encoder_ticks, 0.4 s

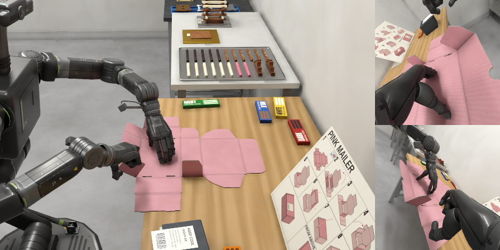R joints 79 76 -70 125 90 -41 -4, 451 -199 105, 18 22 -96, 61 74 28, 29, tips 16 17 107, 16 77 108, 6 44 74, -10 40 66, -21 39 59. L joints 80 29 -75 93 77 -59 -6, 528 6 16, 2 -1 -100, -41 91 -2, 96, tips 15 12 123, 21 -106 124, 4 -106 126, -13 -107 122, -28 -104 102. Torso joints 197. Base. Camera 609 -1194 896, 2 84 -54, 100 -3 0
2947,2914,1253,3465,3077,1587,2000,29,16,17,107,16,77,108,6,44,74,-10,40,66,-21,39,59,2958,2378,1192,3108,2925,1382,1985,96,15,12,123,21,-106,124,4,-106,126,-13,-107,122,-28,-104,102,197,0,0,2048

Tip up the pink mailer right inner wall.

2805,2981,1224,3379,3292,1727,1638,29,17,16,106,16,77,107,6,43,75,-10,40,65,-21,40,59,2959,2366,1180,3093,2926,1363,1986,96,15,12,123,21,-106,124,5,-103,128,-13,-107,122,-28,-104,102,196,0,0,2048
